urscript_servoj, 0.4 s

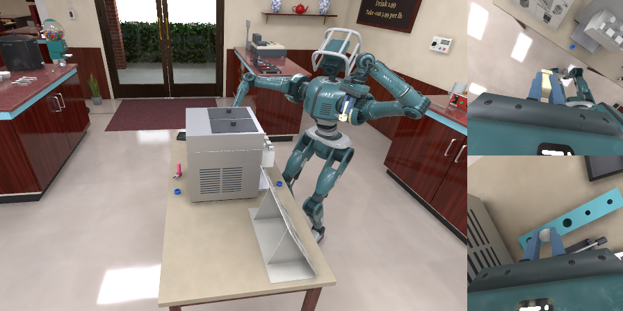R joints 97 61 -125 95 62 -59 92, 510 -428 112, 30 -30 -91, -71 -71 0, 21. L joints 139 61 -93 103 120 -114 36, 359 296 525, 16 -4 -99, -22 -97 1, 13. Torso joints 362. Base. Camera 1434 844 944, -55 -66 -52, -78 62 3
servoj([1.6888, 1.0615, -2.1770, 1.6561, 1.0820, -1.0245, 1.6139]) # right
rq_move(207) # right
servoj([2.4335, 1.0695, -1.6296, 1.8049, 2.0917, -1.9871, 0.6324]) # left
rq_move(224) # left
set_torso([0.362])
set_base([0.000, 0.000, 0.0000])

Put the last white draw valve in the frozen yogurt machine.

servoj([1.7395, 1.0981, -2.1558, 1.7153, 1.0977, -1.0897, 1.5951]) # right
rq_move(255) # right
rq_move(254) # left
